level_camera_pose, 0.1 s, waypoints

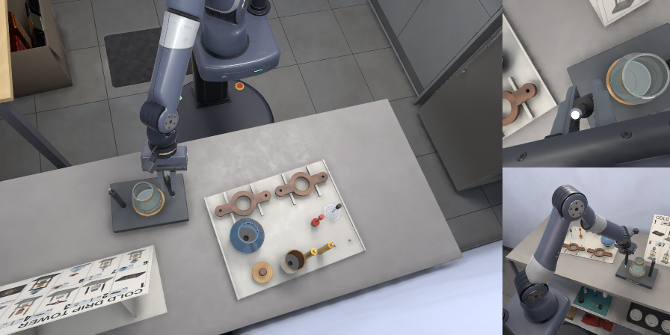R -138 949 320, 3 88 -47, -100 0 -5, 17. Base. Camera 1103, 8 92 37, 100 -9 0
R465737330503588453400500495017 B500500500

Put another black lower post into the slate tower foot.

R465738330503588453400500495000
